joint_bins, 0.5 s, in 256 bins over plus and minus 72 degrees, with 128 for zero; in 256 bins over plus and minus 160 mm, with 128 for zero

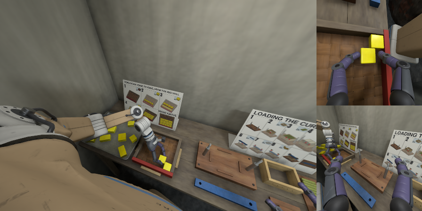R joints -17 31 23 102 -63 21 111, 360 -275 259, 63 77 -14, 77 -63 -1, 126, tips 0 -74 146, 0 74 147. L joints 27 29 -38 66 -75 -10 113, 308 165 47, -12 -62 -78, -93 -21 31, 43, tips 0 30 146, 0 -30 147. Torso joints 677. Base. Head 33 45. Camera 82 44 730, 59 39 -71, 55 -84 0

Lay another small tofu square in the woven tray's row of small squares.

128 128 128 128 128 128 128 255 128 128 128 128 128 128 127 132 120 135 130 135 137 90 128 128 128 128 128 128 128 128 128 128 128 128
